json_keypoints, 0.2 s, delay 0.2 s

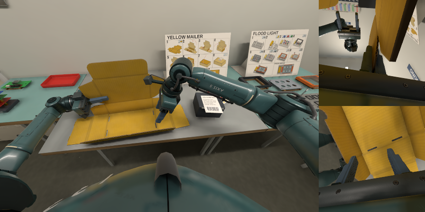R 427 23 893, 0 33 -95, 100 6 2, 65. L 486 264 919, 21 -97 9, 96 22 15, 3. Base. Head 3 46. Camera 110 4 1262, 70 4 -72, 5 -100 0
{"right": {"points": [427.1, -16.5, 1006.8, 384.6, 20.3, 892.6, 469.4, 25.0, 894.1]}, "left": {"points": [460.5, 381.4, 909.1, 496.5, 266.9, 921.1, 474.7, 262.0, 917.7]}, "base": [0.0, 0.0, 0.000], "head": [0.050, 0.798]}

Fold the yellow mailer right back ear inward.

{"right": {"points": [485.7, -101.2, 966.8, 476.6, -32.1, 867.5, 512.7, -36.8, 867.5]}, "left": {"points": [461.6, 381.6, 905.9, 495.9, 266.9, 917.8, 476.6, 262.5, 915.0]}, "base": [0.1, 0.0, 0.000], "head": [0.049, 0.798]}
